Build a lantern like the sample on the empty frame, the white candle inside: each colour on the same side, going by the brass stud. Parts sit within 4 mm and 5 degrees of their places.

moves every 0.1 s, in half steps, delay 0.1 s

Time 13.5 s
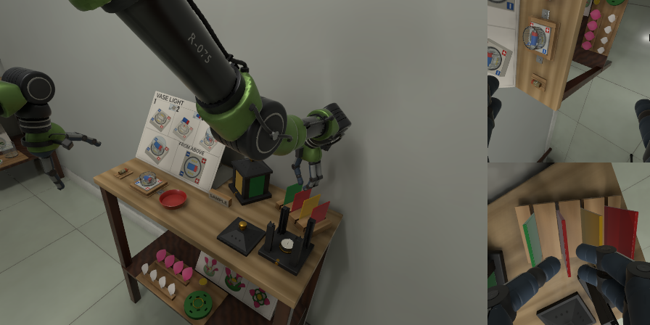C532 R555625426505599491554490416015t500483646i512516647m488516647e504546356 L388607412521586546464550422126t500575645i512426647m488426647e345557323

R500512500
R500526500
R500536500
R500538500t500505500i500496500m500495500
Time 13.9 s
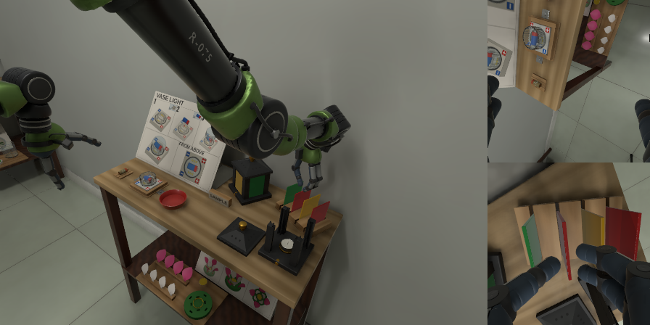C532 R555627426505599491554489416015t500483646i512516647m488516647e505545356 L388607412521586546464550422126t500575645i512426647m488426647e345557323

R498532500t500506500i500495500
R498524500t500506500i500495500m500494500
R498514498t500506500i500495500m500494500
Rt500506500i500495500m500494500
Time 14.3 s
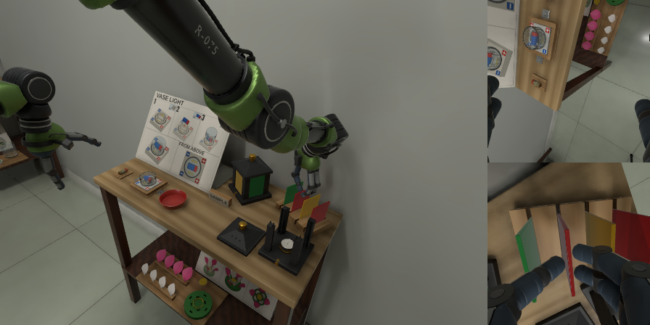C532 R555633427505599491554489416006t500488646i512512647m488511647e507542359 L388607412521586546464550422126t500575645i512426647m488426647e345557323

Rt500503500i500494500m500494500
Rt500504498i500497499m500497498
Rt500509495i500494497m500493496
Rt500515492i500490494m500489494
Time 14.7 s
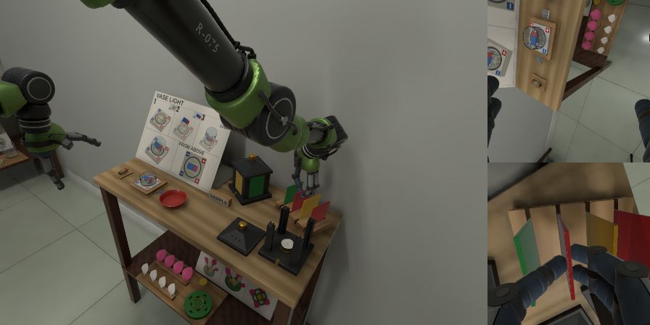C532 R555634427505599491554490416001t500491647i512508648m488508648e508541359 L388607412521586546464550422126t500575645i512426647m488426647e345557323

R498492498t500516492i500489494m500488494
R498476498t500515493
R496456498t500514493
R498434498
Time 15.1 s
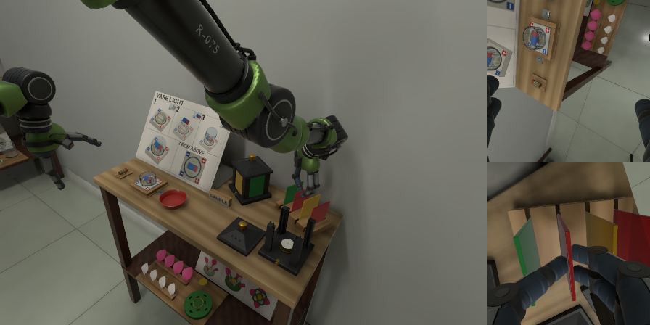C532 R556633427505599491554490416000t500492645i512508646m488508647e506543358 L388607412521586546464550422126t500575645i512426647m488426647e345557323

R497410494500504500500
R495388487500512500500
R492382477500522502500
R489392465498534504500
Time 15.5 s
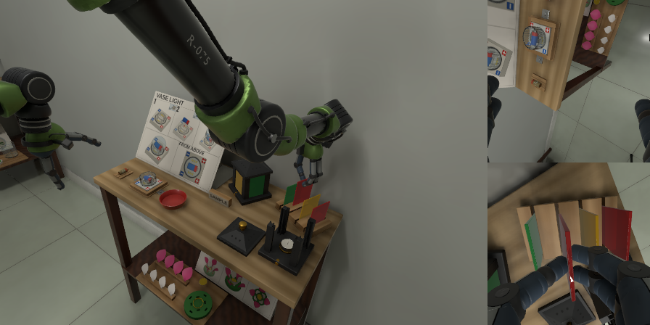C532 R555620426505599491552490415000t500492645i512508646m488508646e503548354 L388607412521586546464550422126t500575645i512426647m488426647e345557323

R488412457498542504500
R488436455497546506500
R488454453497548506500
R488468453497548506500
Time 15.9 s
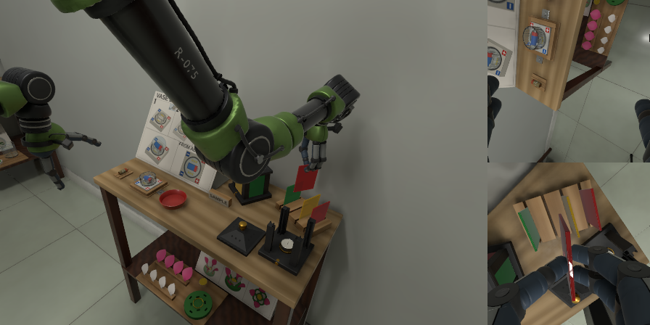C532 R554605420501599490533490406000t500492645i512508646m488508646e498554348 L388607412521586546464550422126t500575645i512426647m488426647e345557323

R486478453498546504500
R488486453498546504500
R488492453500546504500
R488496453499548506500
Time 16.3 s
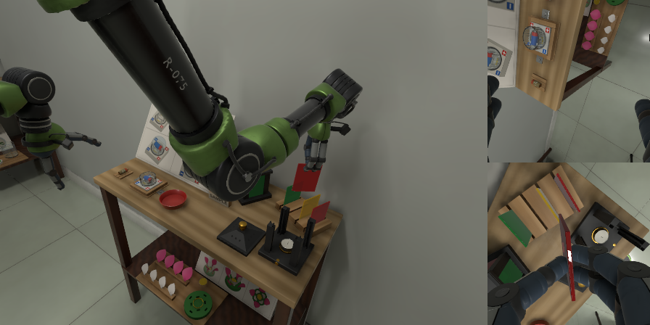C532 R552600412495599489506489401000t500492645i512508646m488508646e494558342 L388607412521586546464550422126t500575645i512426647m488426647e345557323

R486502453499548506500
R486504453499546506500
R488506453500546504500
R488510453500546504500
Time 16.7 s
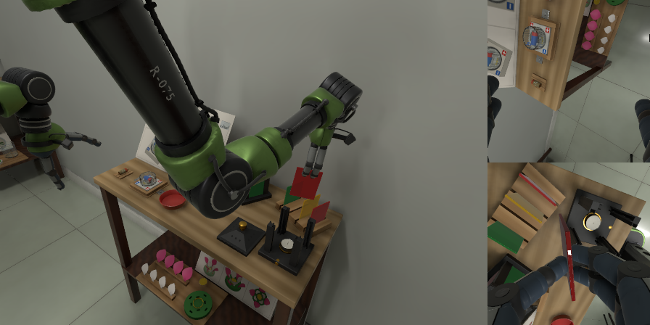C532 R550600404489599491479489403000t500492645i512508646m488508646e489561336 L388607412521586546464550422126t500575645i512426647m488426647e345557323

R488512455502544504500
R490512459502540504500
R491510467502534502500
R492508475500524502500
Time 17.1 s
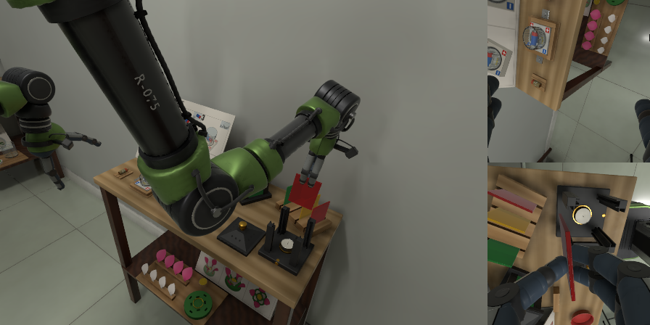C532 R548603396484599496453489412000t500492645i512508646m488508646e483565329 L388607412521586546464550422126t500575645i512426647m488426647e345557323

R494504483500516500500
hold
hold
R498498498
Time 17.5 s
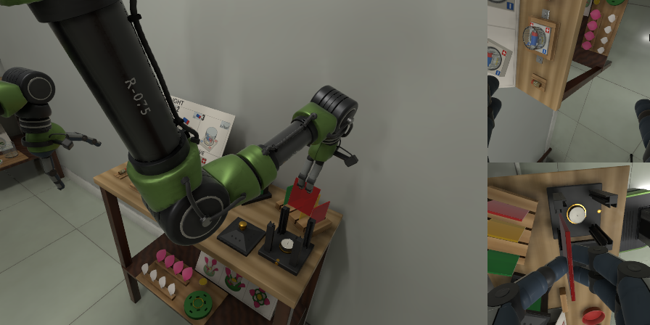C532 R547604394483599497445489417000t500492645i512508646m488508646e482565327 L388607412521586546464550422126t500575645i512426647m488426647e346557323

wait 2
R500508500502498502500
R502518500502498504500
R506520497502498504500
R509516495
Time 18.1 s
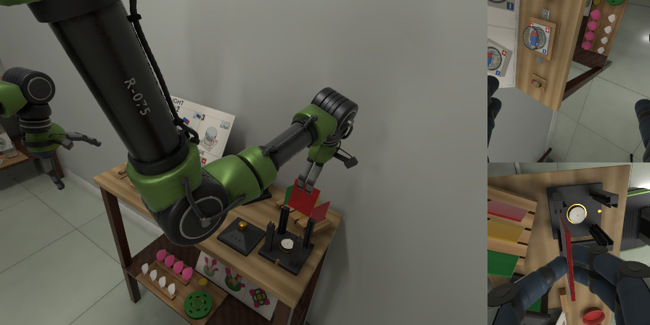C532 R547605394483598498446488417000t500492645i512508646m488508646e482565327 L388607412521586546464550422126t500575645i512426647m488426647e346557323

R507514495500500500500
R498516498498500496500
R490526503495500491500
R483538508491500487500
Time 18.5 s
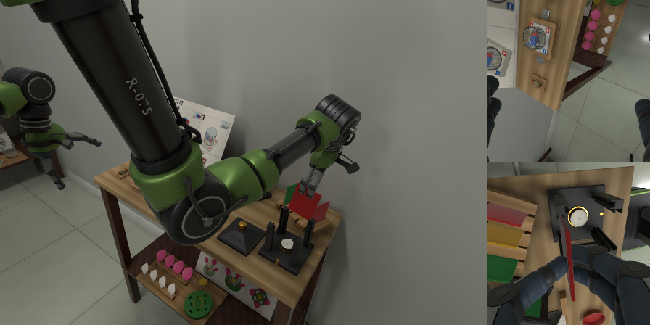C532 R549609394482598497446488417000t500492645i512508646m488508646e482565327 L388607412521586546464550422126t500575645i512426647m488426647e346557323

R483556508489500485500
R483570508491500487500
R490578503495500491500
R494578501
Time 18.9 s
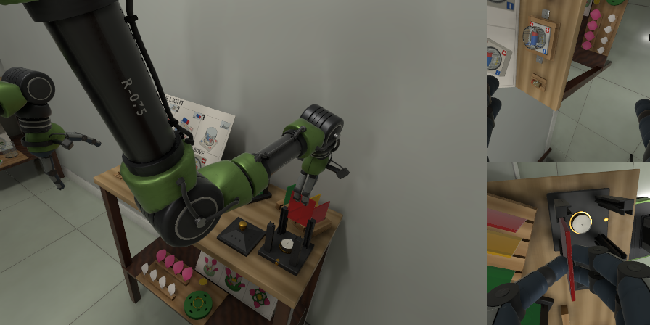C532 R547617395489599492445487417000t500492645i512508646m488508646e479566327 L388607412521586546464550422126t500575645i512426647m488426647e345557323

R498566500
R498550498500500498500
R498534498
R498522498
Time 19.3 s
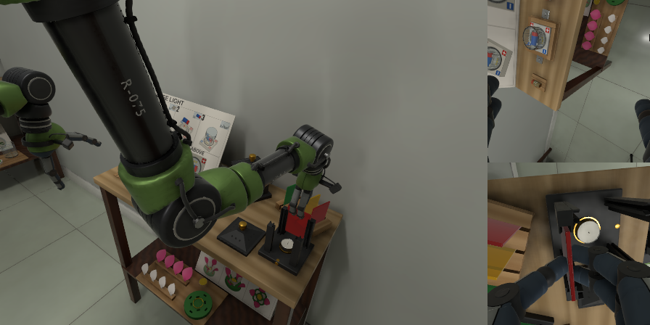C532 R546629395491599491445487417000t500492645i512508646m488508646e479566327 L388607412521586546464550422126t500575645i512426647m488426647e346557323

hold
hold
hold
hold
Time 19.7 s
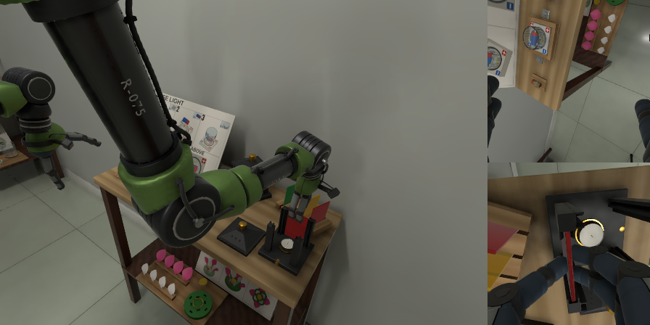C532 R546632395491599491445488417000t500492645i512508646m488508646e479566327 L388607412521586546464550422126t500575645i512426647m488426647e346557323

Rt500507497i500494498m500494498
R498496498t500501500i500499500m500499500
R498492500t500499500i500502500m500501500
R498488500t500498500i500503500m500503500
R498482500t500497499i500504499m500504499
R498472498t500493500i500506500m500506500
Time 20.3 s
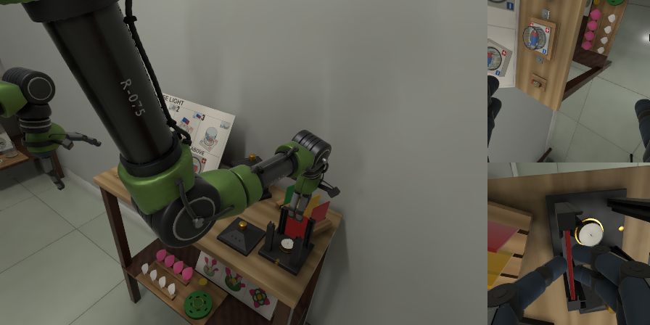C532 R546630395491599491445488417005t500489645i512511646m488511647e478566327 L388607412521586546464550422126t500575645i512426647m488426647e346557323

R498446502500496500500i500504500m500505500
R499420508500492500500
R500412524498478498500i500501500
R500422538498466496500
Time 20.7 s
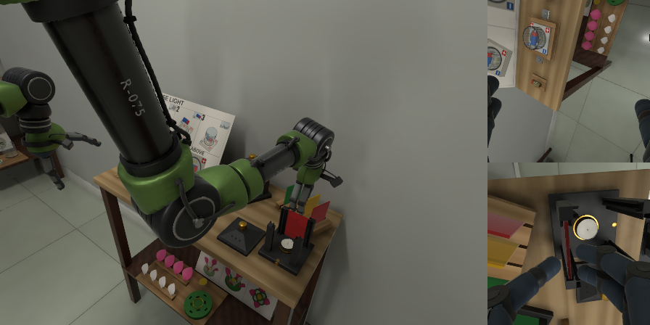C532 R546620397492599491449488415015t500483646i512515646m488516647e479566328 L388607412521586546464550422126t500575645i512426647m488426647e346557323

R502446548497456494500
R503466555499454494500
R503486556499452494500
R503498556501452494500
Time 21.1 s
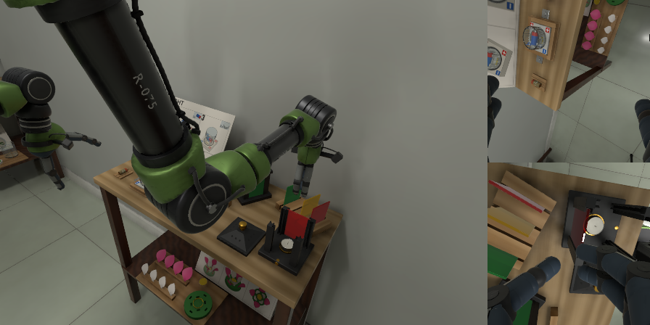C532 R547613406499599488472488405015t500483646i512516646m488516647e483564333 L388607412521586546464550422126t500575645i512426647m488426647e346557323

R503508556501452494500
R503512556501452492500
R503516556501452492500
R503520555503450492500
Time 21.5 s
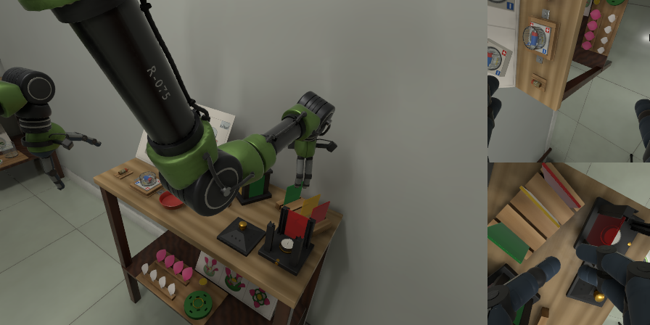C532 R548615415506599488499488401015t500483646i512516646m488516647e487561340 L388607412521586546464550422126t500575645i512426647m488426647e345557323

R503524556503450494500
R503526555503452494500
R503530555503452494500
R503530555505452494500
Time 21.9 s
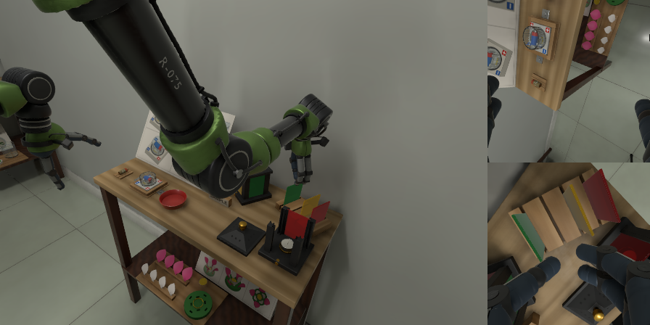C532 R549619425512599492527489404015t500483646i512516646m488516647e491557346 L388607412521586546464550422126t500575645i512426647m488426647e345557323

R501528550505456494500
R502526542505462494500
R501522532504470496500
R500516522502478498500
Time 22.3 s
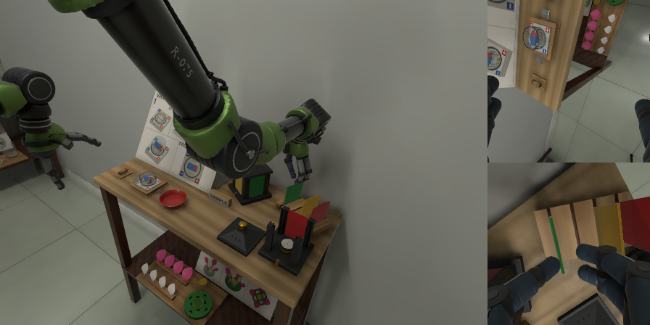C532 R549624432516599497546489412015t500483646i512516646m488516647e494553351 L388607412521586546464550422126t500575645i512426647m488426647e345557323

hold
R500502504
hold
hold
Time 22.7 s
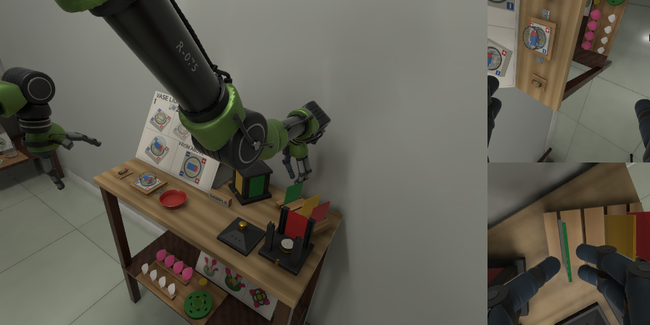C532 R550625435517599499553490416015t500483646i512516646m488516647e496551354 L388607412521586546464550422126t500575645i512426647m488426647e345557323

hold
R500512498
R500526500502500500500
R500538500
R498540498t500505500i500496500m500496500
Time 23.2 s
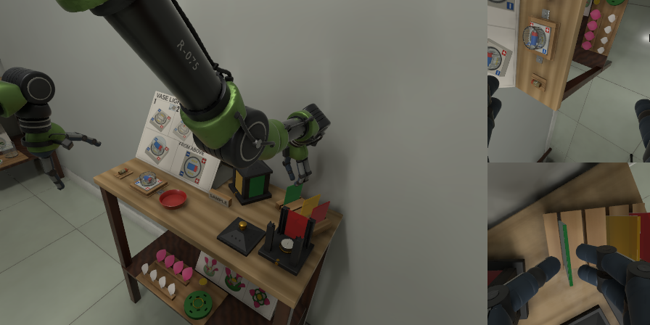C532 R550629435517599499553490415015t500483646i512516646m488516647e497550355 L388607412521586546464550422126t500575645i512426647m488426647e345557323

R498532498t500506500m500495500
R498524498t500506500i500495500m500495500
Rt500506500i500495500m500495500
R498506498t500506500i500495500m500495500
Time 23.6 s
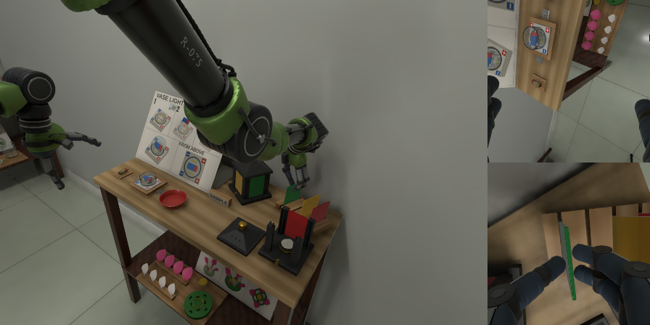C532 R550634435517599499553490415005t500489646i512511646m488511647e498549356 L388607412521586546464550422126t500575645i512426647m488426647e345557323

Ri500495500m500495500
Rt500503498i500498499m500497499
Rt500509495i500494497m500493497
Rt500514492i500490495m500489495
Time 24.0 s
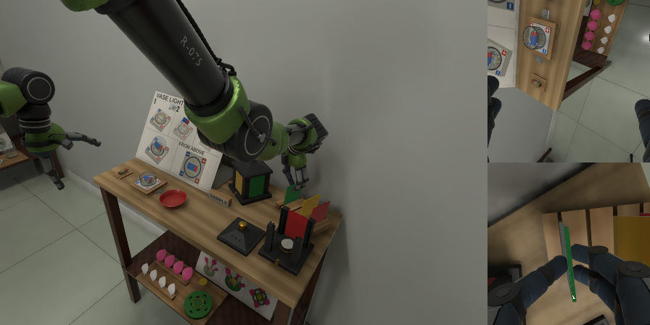C532 R550634435517599499553491415001t500491646i512509647m488509647e499548357 L388607412521586546464550422126t500575645i512426647m488426647e345557323

R498492498t500515492i500489495m500489494
R498478498i500489495m500488494
R498456498t500514493
R498432498
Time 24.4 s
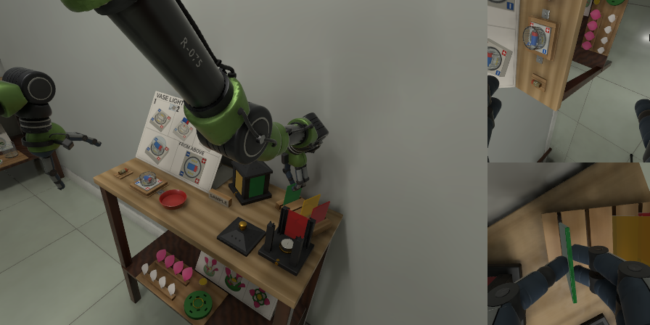C532 R550633435517599499553491416000t500493645i512509646m488508646e498549356 L388607412521586546464550422126t500575645i512426647m488426647e345557323

R499410488500498498500
R497394468500494498500
R495390441500490496500
R494398415502484496500
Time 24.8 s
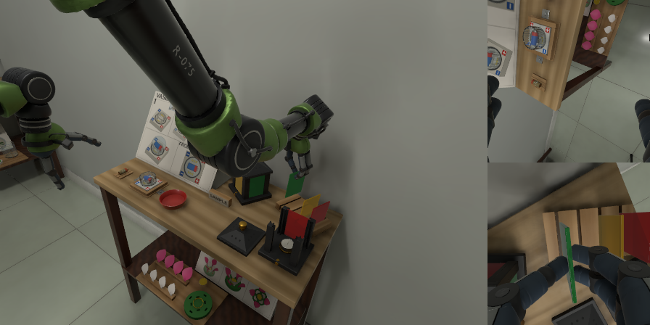C532 R550618432518598500554491417000t500493645i512509646m488508646e495553352 L388607412521586546464550422126t500575645i512426647m488426647e345557323

R492416393503480494500
R493434377503476494500
R492452369503474492500
R492466365503472492500
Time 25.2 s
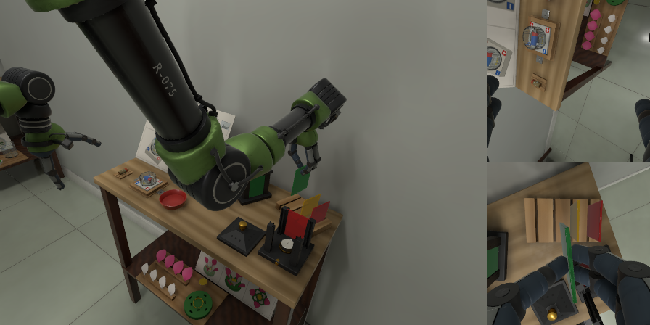C532 R549604415521598505563490423000t500493645i512509646m488508646e489560340 L388607412521586546464550422126t500575645i512426647m488426647e345557323

R491480363503472494500
R491490361505472494500
R492502369505474494500
R493510385505478494500
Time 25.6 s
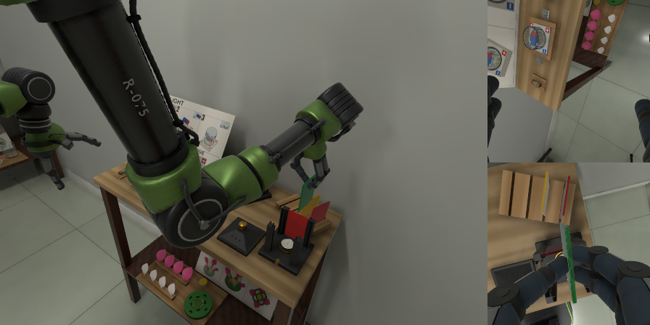C532 R548601392523597511574489434000t500493645i512509646m488508646e482565326 L388607412521586546464550422126t500575645i512426647m488426647e346557323

R494514413502482496500
R495514445
R497512472
hold
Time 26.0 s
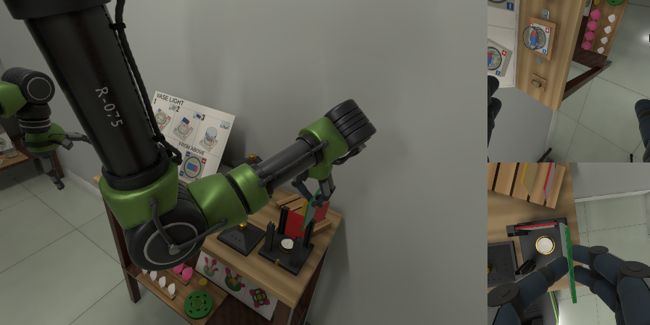C532 R547603379524596515580489441000t500493645i512509646m488508646e475567319 L388607412521586546464550422126t500575645i512426647m488426647e346557323

hold
hold
hold
R498508500500498498500
R498516500498498496500
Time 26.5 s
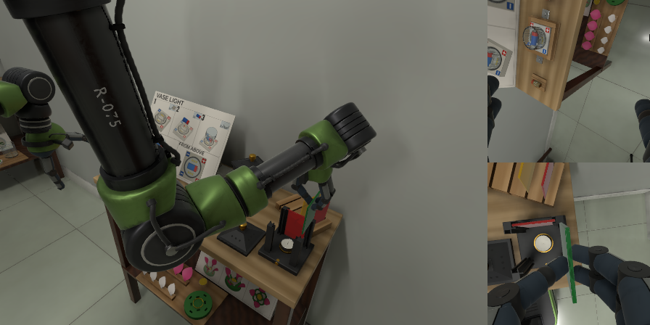C532 R547604378524596515580489441000t500493645i512509646m488508646e474568318 L388607412521586546464550422126t500575645i512426647m488426647e346557323

R494520495498498496500
R493516493
R495514493
R498516498498500502500t500513494i500488495
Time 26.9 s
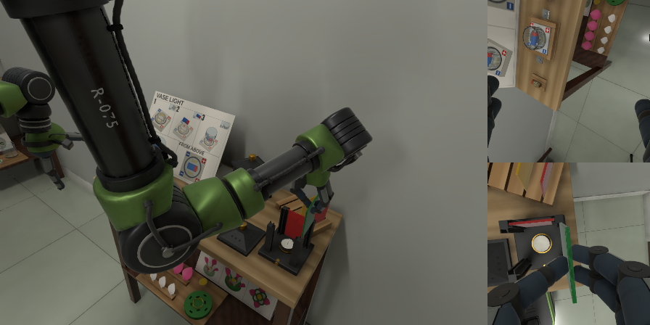C532 R547607378526596514580487442000t500493645i512509646m488508646e473568318 L388607412521586546464550422126t500575645i512426647m488426647e346557323

R503526506491500505500
R507540513487500509500
R509556515485500511500
R507570513487500509500
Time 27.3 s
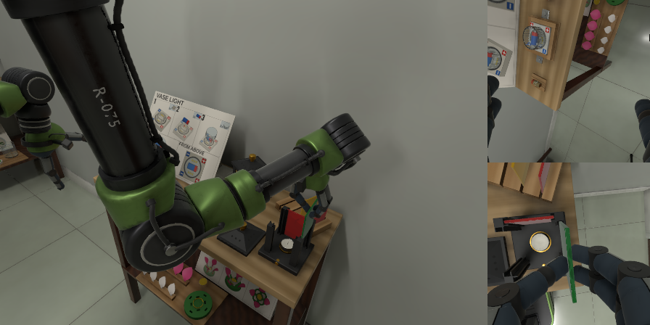C532 R547611378524597511581487443000t500493645i512509646m488508646e475567319 L388607412521586546464550422126t500575645i512426647m488426647e346557323

R505576509491500505500
R502576502
R498564500
R498550498
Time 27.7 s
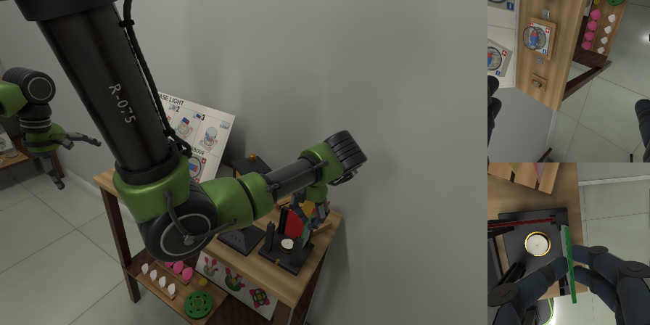C532 R549624380519598505581487443000t500493645i512509646m488508646e479567322 L388607412521586546464550422126t500575645i512426647m488426647e346557323

R498534500
R498522500
R498512500
hold
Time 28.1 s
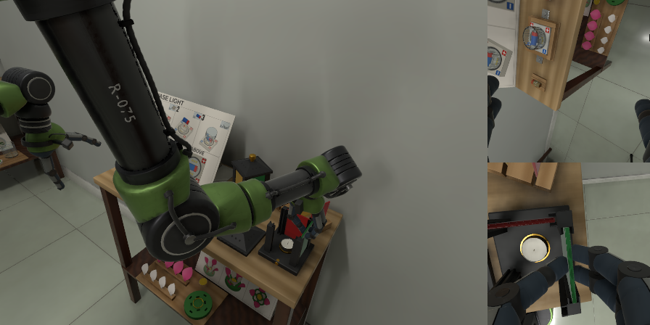C532 R548631380519598505581487443000t500493645i512509646m488508646e479567322 L388607412521586546464550422126t500575645i512426647m488426647e346557323

hold
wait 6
R498496500t500507497i500494497m500494497
R498494500t500501500i500499500m500499500
R498492500t500499500i500501500m500501500
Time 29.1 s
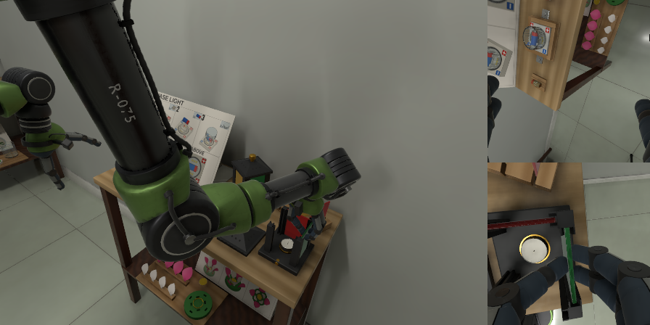C532 R548632380520598505581487443000t500493645i512509646m488508646e479567322 L388607412521586546464550422126t500575645i512426647m488426647e346557323

R498488500t500497500i500503500m500503500
R500484500t500496499i500504499m500504499
R500476500t500493500i500506500m500506500
R500462502i500504500m500504500
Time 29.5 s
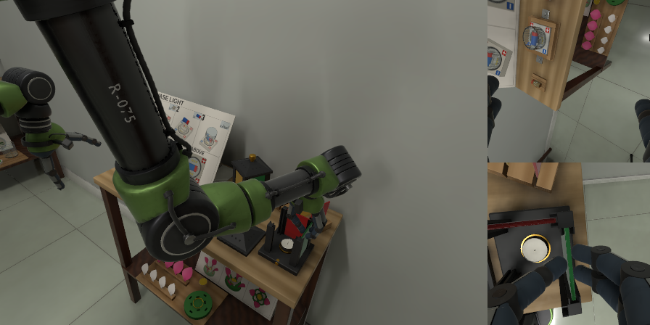C532 R548630380520598505581487443007t500488645i512512646m488512646e479567322 L388607412521586546464550422126t500575645i512426647m488426647e346557323

R503448506500504502500
R516444528498510504500t500498500i500501500m500501500
R529450551495520506500
R545466576493530509500
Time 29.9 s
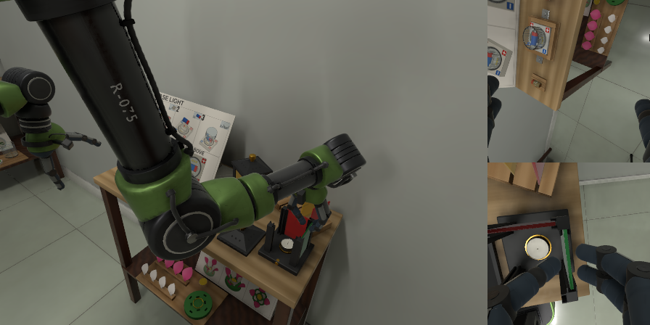C532 R549623382519598504580487442015t500483646i512515646m488515646e480566323 L388607412521586546464550422126t500575645i512426647m488426647e346557323

R556484594491536511500
R561500602491538513500
R561514602493538513500
R552522587495534510500
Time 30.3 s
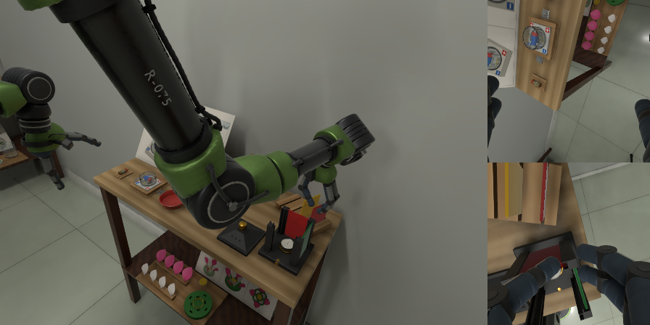C532 R558620396513599496569488428016t500483645i512516646m488516646e493560334 L388607412521586546464550422126t500575645i512426647m488426647e346557323

R540526568497528508500
R524522542500518504500
R512516523500510502500
hold
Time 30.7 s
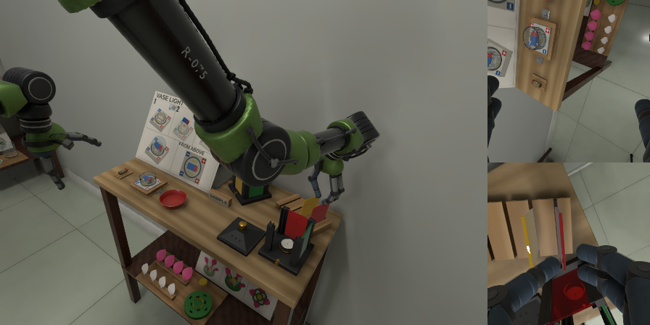C532 R566624409506599491556490418016t500483645i512516646m488516646e506550347 L388607412521586546464550422126t500575645i512426647m488426647e345557323

R500504502
hold
hold
hold
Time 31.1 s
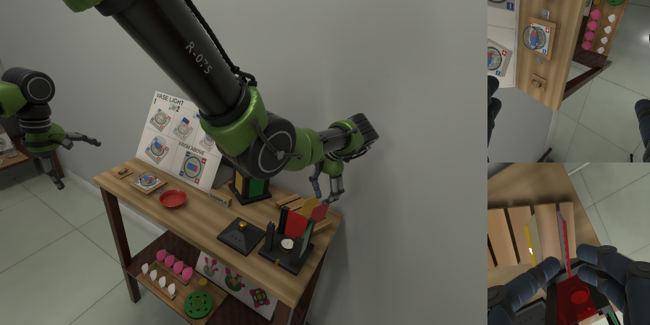C532 R566625410506599491555490417016t500483645i512516646m488516646e507549347 L388607412521586546464550422126t500575645i512426647m488426647e345557323

R498512498
R498528498
R498538498
R498538498t500504500i500496500m500496500
R498532498t500505500i500495500m500495500
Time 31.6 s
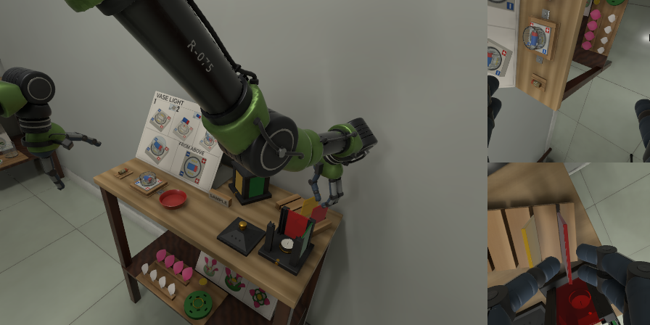C532 R566629410506599491555490417016t500483645i512516646m488516646e508548348 L388607412521586546464550422126t500575645i512426647m488426647e345557323

R498524500t500505500
Rt500505500i500495500m500495500
Rt500505500i500495500m500495500
Rt500505500i500495500m500495500
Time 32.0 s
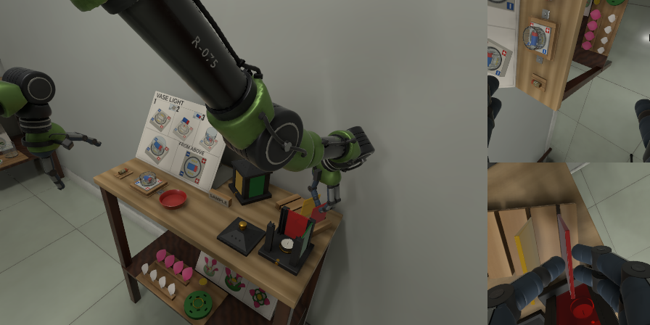C532 R566634410506599491555490417005t500489645i512511647m488511647e509547349 L388607412521586546464550422126t500575645i512426647m488426647e345557323

Rt500500499i500498500m500498500
Rt500505497i500496498m500496498
R498500498t500511494i500492496m500492496
R498492498t500516493i500489495m500489495
